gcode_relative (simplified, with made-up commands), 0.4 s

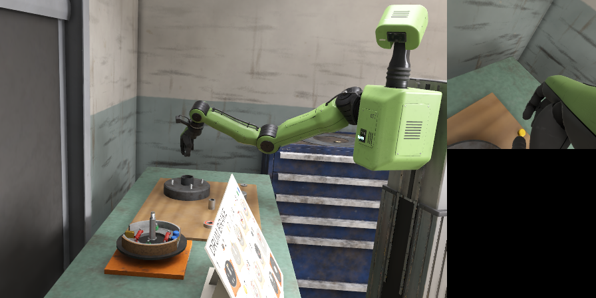R 558 -581 954, 7 7 -100, 3 -100 -7, 16, tips 17 25 106, 17 68 108, 6 44 74, -10 40 67. Base. Camera 905 1067 1380, -29 -93 -22, -96 28 6

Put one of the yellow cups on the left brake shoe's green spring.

G91 G1 X-40.6 Y-51.4 Z-63.8 A-3.2 B-3.5 C-11.9 S15.7
